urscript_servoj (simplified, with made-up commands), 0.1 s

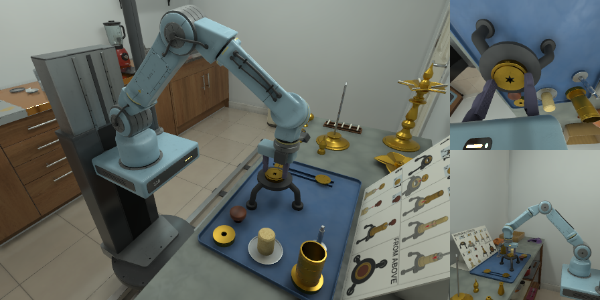R joints 0 39 10 92 -23 58 90, 612 64 112, 0 1 -100, 100 -4 0, 50. Torso joints 483. Base. Camera 786 -509 552, -46 71 -52, 85 53 -3
servoj([0.0037, 0.6866, 0.1796, 1.6007, -0.4095, 1.0151, 1.5673])
rq_move(77)
set_torso([0.483])
set_base([0.000, 0.000, 0.0000])

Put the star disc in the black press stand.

servoj([0.0024, 0.6901, 0.1789, 1.5939, -0.4104, 1.0194, 1.5658])
rq_move(29)
